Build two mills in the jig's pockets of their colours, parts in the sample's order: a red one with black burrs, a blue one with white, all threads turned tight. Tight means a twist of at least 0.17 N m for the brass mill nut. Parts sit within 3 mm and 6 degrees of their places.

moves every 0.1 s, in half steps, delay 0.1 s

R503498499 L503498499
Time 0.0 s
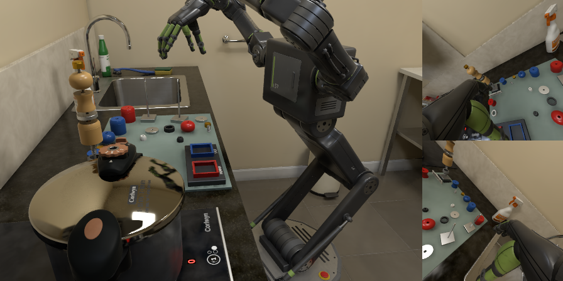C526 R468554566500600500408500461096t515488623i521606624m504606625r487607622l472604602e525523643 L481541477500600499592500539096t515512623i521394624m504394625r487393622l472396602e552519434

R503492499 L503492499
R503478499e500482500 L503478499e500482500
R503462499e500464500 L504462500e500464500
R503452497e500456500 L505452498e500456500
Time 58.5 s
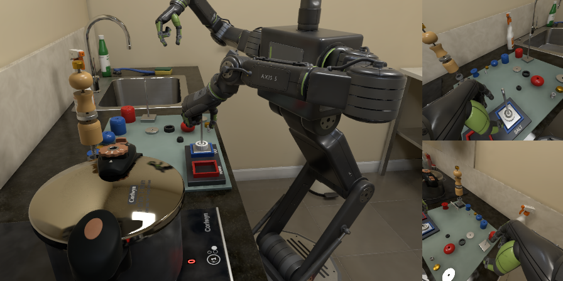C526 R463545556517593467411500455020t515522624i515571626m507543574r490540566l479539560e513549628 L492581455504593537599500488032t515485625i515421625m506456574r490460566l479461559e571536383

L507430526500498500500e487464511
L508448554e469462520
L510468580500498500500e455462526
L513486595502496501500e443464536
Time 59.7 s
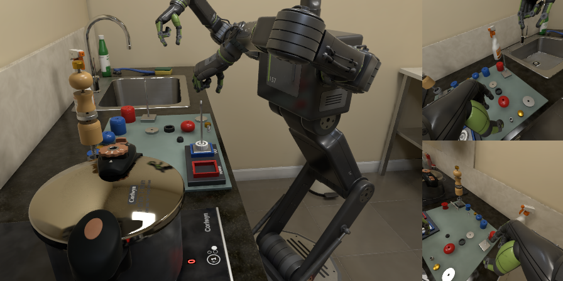C526 R463545556517593467411500455020t515522624i515571626m507543574r490540566l479539560e513549628 L497577502502593537600500495032t515485625i515421625m506456574r490460566l479461559e539522408

L505592507501498498500e467566512
L504580500e477562506
L503560499e485544508
L503540499
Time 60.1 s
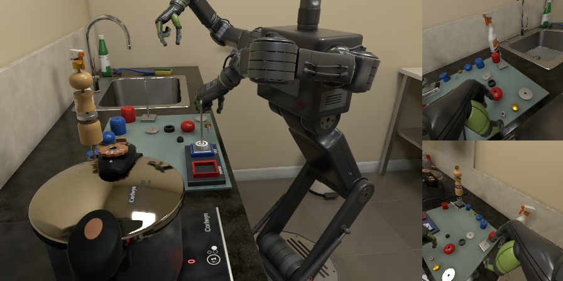C526 R463545556517593467411500455020t515522624i515571626m507543574r490540566l479539560e513549628 L498599505502593537600499496032t515485625i515421625m506456574r490460566l479461559e531537412

L503522499
hold
hold
hold
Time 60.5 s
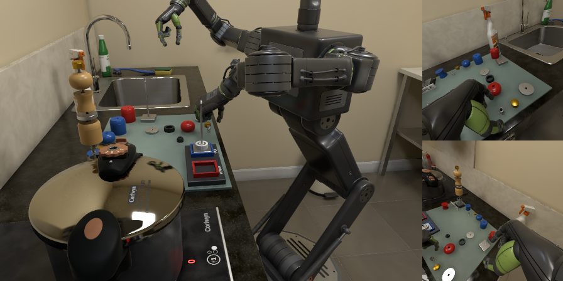C526 R463545556517593467411500455020t515522624i515571626m507543574r490540566l479539560e513549628 L498603505502593537600500496032t515485625i515421625m506456574r490460566l479461559e530539412

hold
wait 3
L503510504t500488500i500512500
L502524510t500494499i500505499
L501530512t500497500i500503500
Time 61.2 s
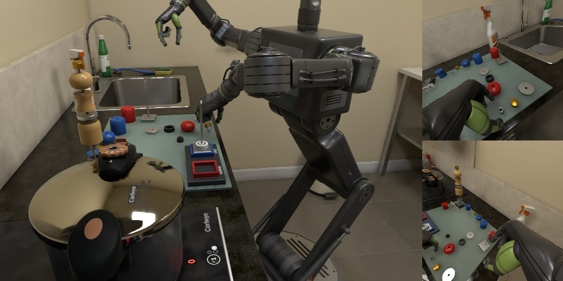C526 R463545556517593467411500455020t515522624i515571626m507543574r490540566l479539560e513549628 L498606506502593537600500496021t515478625i515429625m506456574r490460566l479461559e529542413

L501528512t500496500i500504500
L503522508t500497500i500503500
L503514506t500495500i500505500
L503506504t501494499i501506499
